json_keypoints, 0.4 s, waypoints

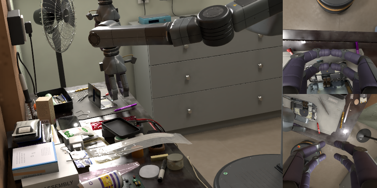R 664 -253 184, 0 0 -100, 40 -92 0, 24, tips 22 -22 176, 22 22 176, -22 22 176, -22 -22 176. L 686 -53 17, -6 -1 -100, -1 100 -1, 0, tips 22 10 156, 22 -7 156, -22 -10 157, -22 12 156. Camera 992 1533 564, -23 -92 -32, -96 27 -8
{"right": {"points": [663.7, -253.0, 303.6, 655.0, -232.7, 183.6, 672.9, -273.4, 183.6], "thumb": [22.1, -21.8, 175.7], "index": [22.1, 21.9, 175.9], "middle": [-22.1, 21.8, 176.1], "ring": [-22.1, -21.9, 176.0]}, "left": {"points": [693.7, -51.7, 137.2, 686.1, -42.9, 17.3, 686.2, -62.9, 17.5], "thumb": [22.1, 9.6, 155.6], "index": [22.1, -6.7, 155.6], "middle": [-22.1, -10.0, 156.6], "ring": [-22.1, 11.6, 156.3]}}

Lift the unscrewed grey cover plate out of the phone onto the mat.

{"right": {"points": [663.6, -252.8, 303.6, 655.0, -232.5, 183.6, 672.9, -273.3, 183.7], "thumb": [22.1, -22.3, 175.9], "index": [22.1, 22.0, 175.9], "middle": [-22.1, 22.1, 176.1], "ring": [-22.1, -21.6, 176.3]}, "left": {"points": [674.8, -48.7, 124.3, 666.7, -39.8, 4.4, 666.8, -59.9, 4.6], "thumb": [22.1, 8.4, 155.3], "index": [22.1, -4.1, 154.2], "middle": [-22.1, -6.2, 154.6], "ring": [-22.1, 7.4, 154.3]}}
